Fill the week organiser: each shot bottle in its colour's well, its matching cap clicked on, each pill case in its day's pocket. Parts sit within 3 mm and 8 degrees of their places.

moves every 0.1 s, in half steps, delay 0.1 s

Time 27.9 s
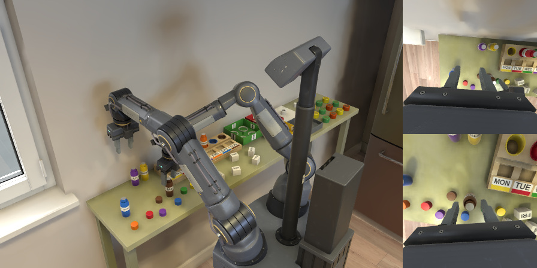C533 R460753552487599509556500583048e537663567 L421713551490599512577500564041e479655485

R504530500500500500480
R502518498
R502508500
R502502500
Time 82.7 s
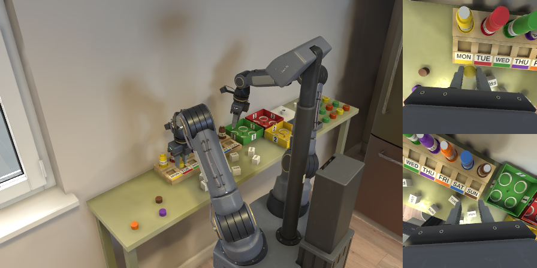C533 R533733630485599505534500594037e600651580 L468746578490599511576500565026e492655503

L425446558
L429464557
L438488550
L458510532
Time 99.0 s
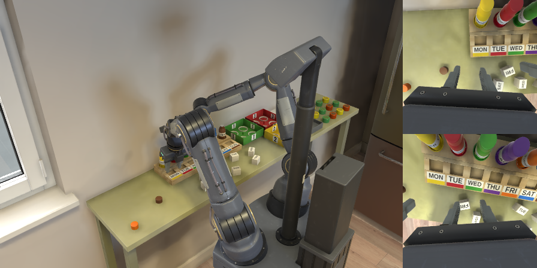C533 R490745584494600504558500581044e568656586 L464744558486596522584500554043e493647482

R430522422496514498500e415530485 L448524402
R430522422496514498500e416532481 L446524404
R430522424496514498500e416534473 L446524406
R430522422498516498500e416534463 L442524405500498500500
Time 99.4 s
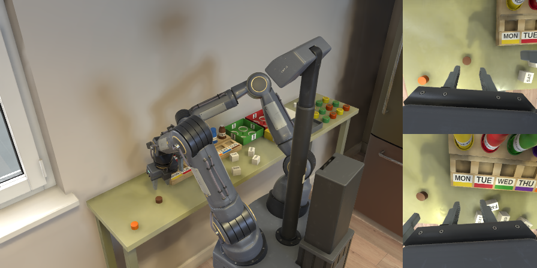C533 R475750568497600503566500575044e551662583 L453749538486596522584500554043e491646470

R432522424498514498500 L439524409
R430524422496514498500 L437524409
R432526424496512500500 L439526413
R437530431498508500500 L444530420
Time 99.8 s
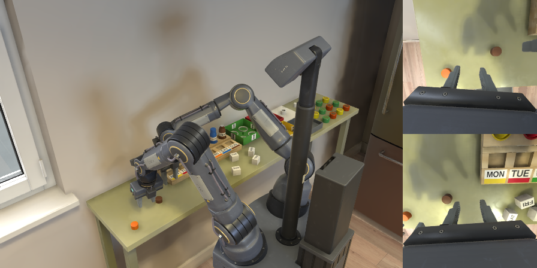C533 R459756551500600501574500567044e530672571 L438755517486596522584499555043e488647460

R448534442498504500500 L451534430
R468532462 L469534454
R486526480500502502500 L486528478
R497512494 L499514494
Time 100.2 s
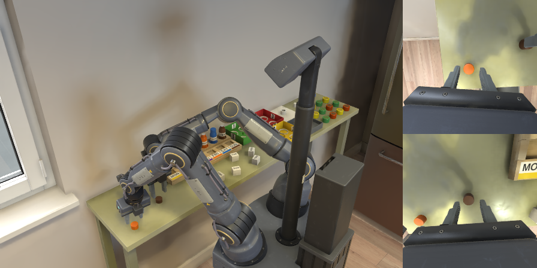C533 R450762542501600500576500565044e522679565 L431762506486596522584499555043e483650460

hold
R502498500
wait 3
R504498502 L504498502
L506498505
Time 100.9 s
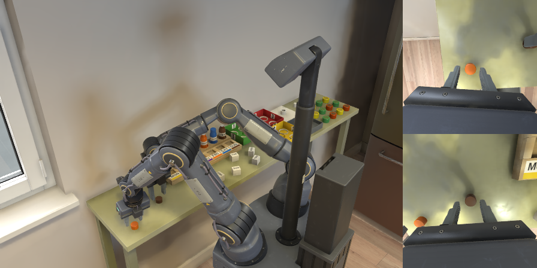C533 R450763542500600500576500565044e521679564 L431763506486596522584500555043e483650460

R504498502
hold
hold
R504508500
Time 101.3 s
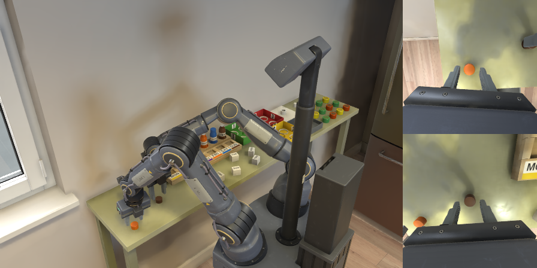C533 R450763542500600500576500565044e521679565 L431763507486597522584500555043e483650460

R504518500
R504524500
R502524500500500500460
R502520500500500500460
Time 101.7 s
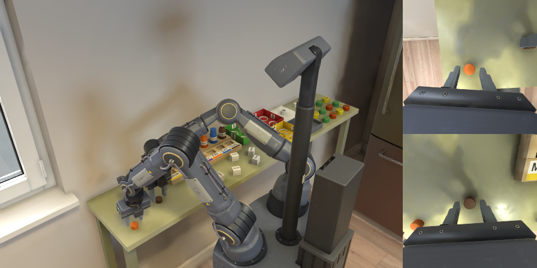C533 R451767542500600500576500565044e520681565 L431763507486597522584500555043e483650460

R502512500500500500460
R504502500500500500462
R504500500
hold
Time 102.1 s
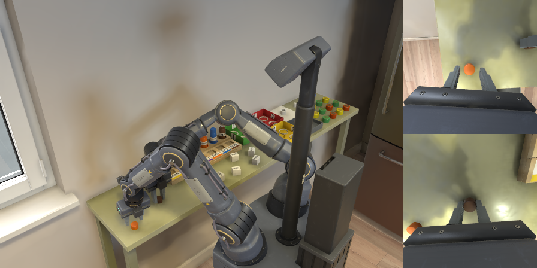C533 R451769542500600500576500565027e520681565 L431763507486597522584500555043e483650460

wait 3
R504488502
R507474509
R521460528e525478527
R537456552
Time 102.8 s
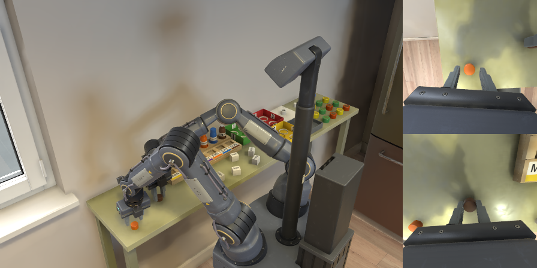C533 R451766543500600500576500565027e521680565 L431763507486597522584500555043e483650460

R548458576
R555464584
R561470589
R559472589
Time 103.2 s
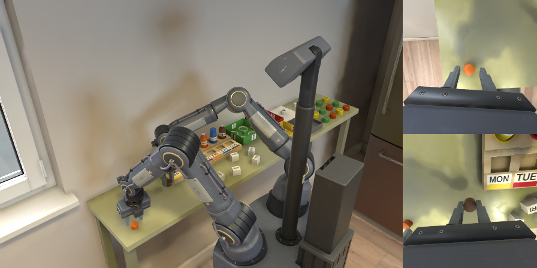C533 R461758558500600500576500565027e531673574 L431763507486597522584500555043e483650460

R561474591
R559474591e564480545
R561474591e564484541
R559474589e561486535
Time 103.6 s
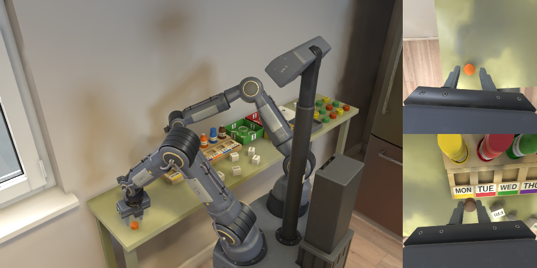C533 R473753577500600500576500565027e544667584 L431763507486597522584500555043e483650460

R559474589500502500500
R559474589
R559476589
R557474587
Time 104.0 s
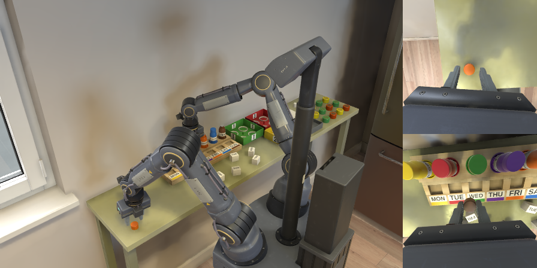C533 R484748595500600500576500565027e557663590 L431762507486596522584500555043e483650460

R559474589
R559474589
R559474591
R559474589
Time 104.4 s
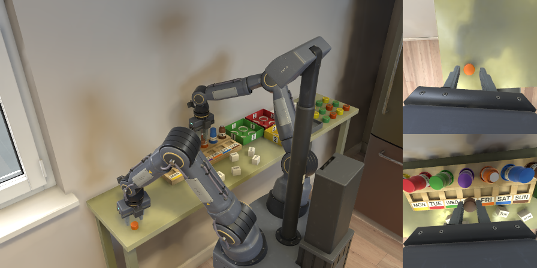C533 R498742616500600500576500565027e570661594 L431763507486597522584500555043e483650460

R559474587e534506518
R559476589e532508520
R559478591e526510519
R559484589e520512518
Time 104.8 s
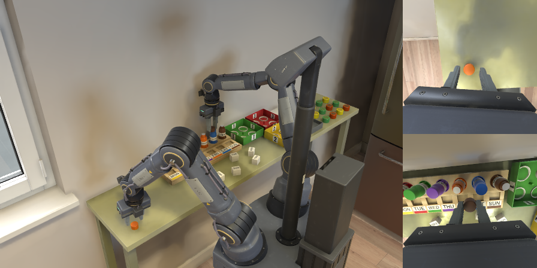C533 R508738632500600500576500565027e575662596 L431762507486596522584500555043e483650460

R554500580e514518522
R547516567
R531524546
R514524520
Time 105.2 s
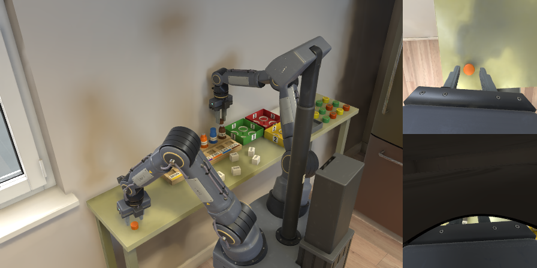C533 R518739648500600500576500565027e579665600 L431763507486597522584500555043e483650460

R504516504
hold
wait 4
R500498496
hold
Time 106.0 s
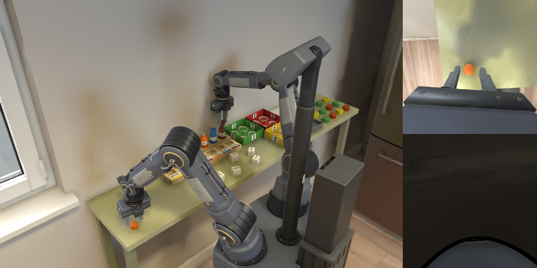C533 R519742649500600500576500565027e579666602 L431762507486597522584500555043e483650460

R500498498
hold
hold
R502504498500502500500
R502512498
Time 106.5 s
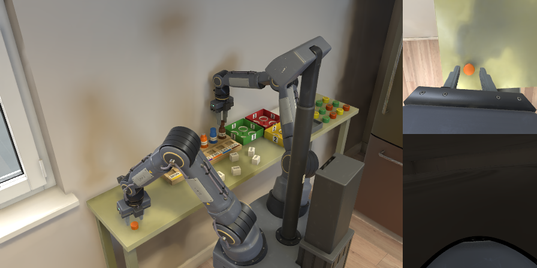C533 R519742649500600500576500565027e579666601 L431763507486597522584500555043e483650460

R502518498
R502520498
R502522498
R502524498
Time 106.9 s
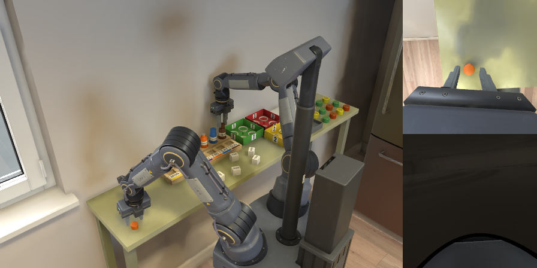C533 R519746649500600500577500564027e579667602 L431762507486597522584500555043e483650460

R502526496
R502532498
R502534498
R502532498
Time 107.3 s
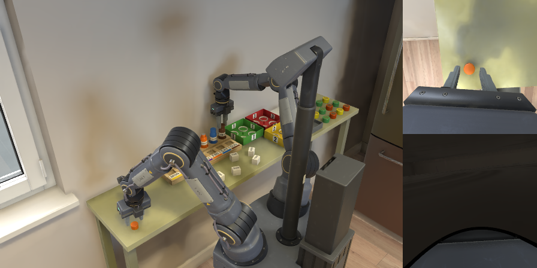C533 R519746649500600501577500564027e579667603 L431763506486596522584500555043e483650461

R502518498
R502504498
R502494496
R502486496
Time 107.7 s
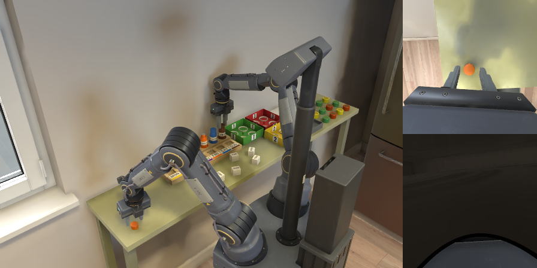C533 R519746649500600500577500564027e579667602 L431763507486597522584500555043e483650460

hold
R502490498
hold
hold
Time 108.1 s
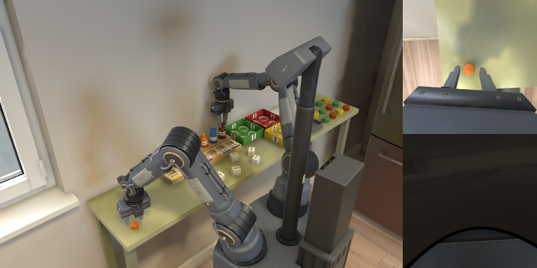C533 R519744649500600500577500564027e579667602 L431762507486597522584500555043e483650460

hold
R500504498 L502510498
R500508498 L502520498
R500508498 L500526498
R502504500500500500510 L500524498500500500460
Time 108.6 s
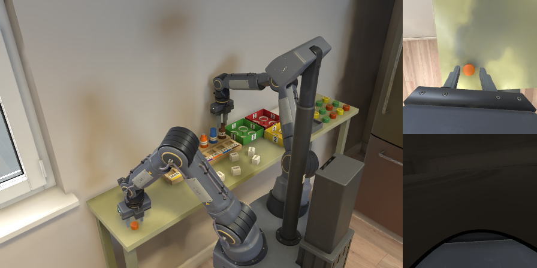C533 R519746649500600500577500564027e579667602 L431766507486597522584500555043e481651462

L500518498500500500460
R502500498 L502510498500500500460
hold
L502500500500500500460
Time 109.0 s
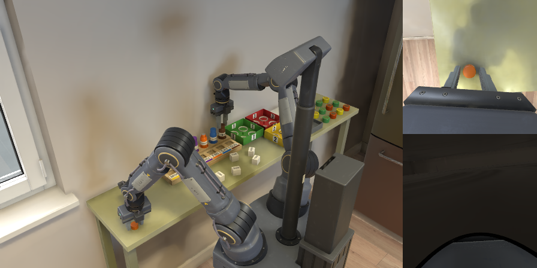C533 R519746649500600500577500564036e579667602 L431769507486597522584500555034e479652463

L500500500500500500472
hold
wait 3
R502482498 L502486500
R504466496 L505474507
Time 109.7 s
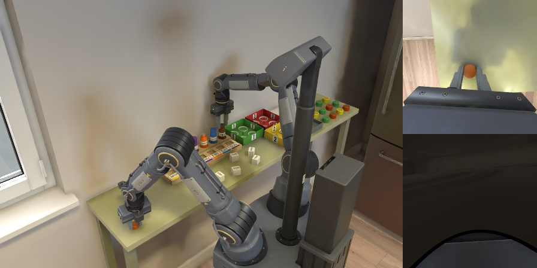C533 R519746649500600500577500564037e579667602 L431769507486597522584500555027e479652463

R518454478500496500500 L517462530
R537458458500492500514 L530458556
R555480438500486500500 L544460577500502502500
R564512428500482500500 L549468586500504500500
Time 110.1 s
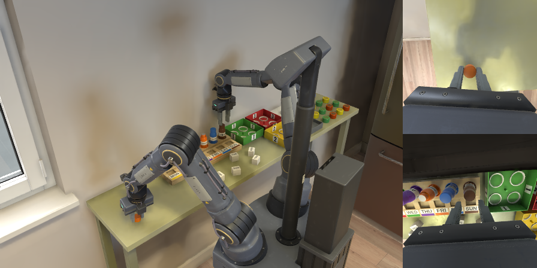C533 R522739645500600500575500566037e583662598 L434762513486597522584500555027e483650463

R566530425500478500500 L552474592500504500500
R569534423500478500500 L550476594500504500500
R569536423500478500500 L552476594
R567536421500478500500 L550476594500504500500
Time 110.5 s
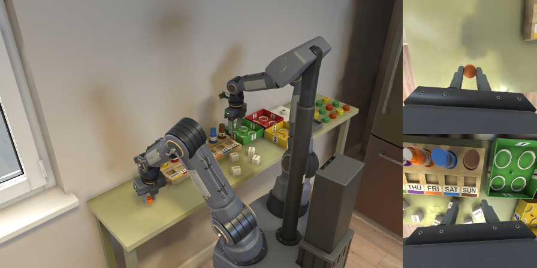C533 R537744628500600500564500577051e597653584 L445756534486597522585501552027e487648473

R567538421498478500500 L552476596502504500500
R567538423498480500500 L552478594502504500500
R560542432500482500500 L552478592500504500500
R551544441500486500500 L552476594500504500500
